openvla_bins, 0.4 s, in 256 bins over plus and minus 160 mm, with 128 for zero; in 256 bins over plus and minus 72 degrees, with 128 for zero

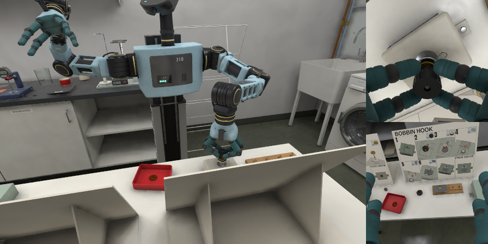R -397 -237 582, 25 83 -50, -97 24 -8, 112, tips 19 -66 131, 19 66 131, -19 66 131, -19 -66 131. L 133 116 661, 4 89 46, 92 15 -35, 11, tips 19 14 109, 19 -14 109, -19 -13 109, -19 13 109. Base. Camera 485, -4 -89 -46

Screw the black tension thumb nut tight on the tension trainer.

128 128 128 128 128 128 255 128 128 128 128 128 128 128 128 128 128 128 128 128 128 128 126 68 97 1 128 124 128 128 132 128 128 132 128 128 123 128 128 128 128
